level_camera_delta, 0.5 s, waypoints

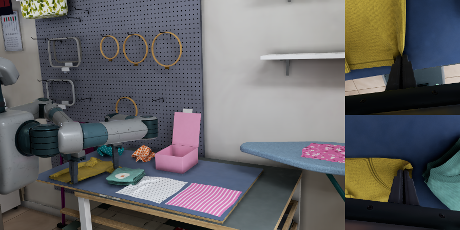R -332 619 1745, -3 100 5, 42 6 -91, 2. L -513 628 1586, -6 100 4, 84 7 -55, 2. Base. Camera 657, -1 20 98, 100 4 0

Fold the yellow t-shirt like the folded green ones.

R488472508499495498499 L495489503498500497498 B500500500
